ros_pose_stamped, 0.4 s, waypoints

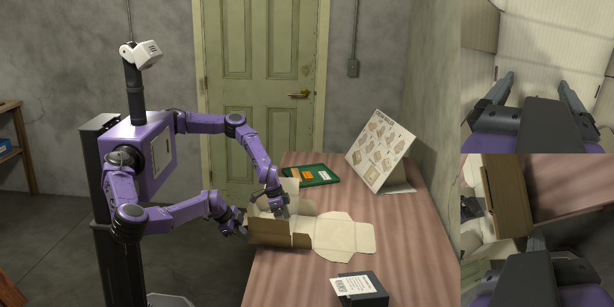R 473 -145 866, 52 29 -81, -5 -93 -37, 0. L 597 27 839, 32 0 -95, -1 -100 0, 93. Base. Camera 720 -1456 1736, -20 90 -38, 98 21 -3
right_pose: {position: {x: 0.4731, y: -0.1447, z: 0.8658}, orientation: {x: -0.947, y: 0.077, z: -0.258, w: 0.175}}
right_gripper: {position: 0.0000}
left_pose: {position: {x: 0.5970, y: 0.0265, z: 0.8386}, orientation: {x: 0.986, y: -0.007, z: 0.164, w: 0.001}}
left_gripper: {position: 0.0934}
base: {forward: 0.0000, left: 0.0000, turn_left: 0.000}

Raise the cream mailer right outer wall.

right_pose: {position: {x: 0.4821, y: -0.1144, z: 0.8834}, orientation: {x: -0.947, y: 0.077, z: -0.259, w: 0.176}}
left_pose: {position: {x: 0.5959, y: 0.0276, z: 0.8224}, orientation: {x: 0.988, y: -0.016, z: 0.156, w: 0.003}}
left_gripper: {position: 0.0940}
